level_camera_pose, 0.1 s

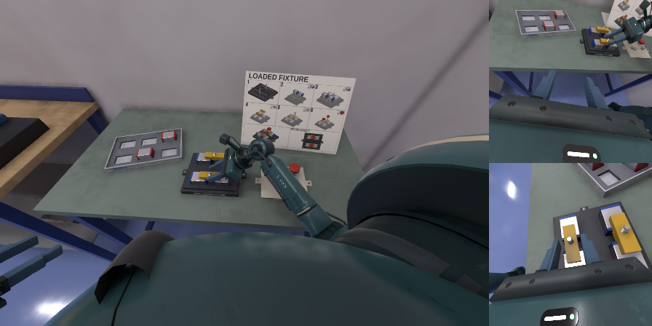R -113 496 372, -79 62 5, 6 0 100, 39. L -395 368 96, 23 56 80, 96 0 -28, 54. Base. Head -26 50. Camera 569, 0 76 65, 100 0 0
R472624343421562505506500600039 L401592274523556580596500472054 B500500500 E500500

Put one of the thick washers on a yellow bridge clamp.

R479620343421562507509500600039
